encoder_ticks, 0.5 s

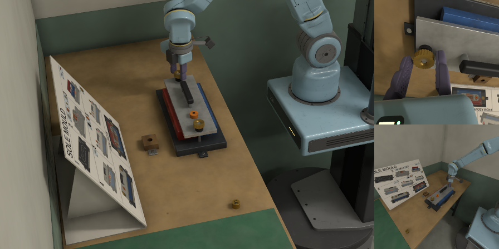R joints 2 19 4 114 -16 53 -34, 494 10 88, 1 0 -100, -39 92 0, 38. Torso joints 454. Base. Camera 808 1521 1106, -16 -77 -62, -97 24 -4
2072,2270,2096,3347,1868,2654,1665,38,454,0,0,2048

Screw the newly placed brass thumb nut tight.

2211,2262,2241,3372,1802,2647,1036,38,454,0,0,2048
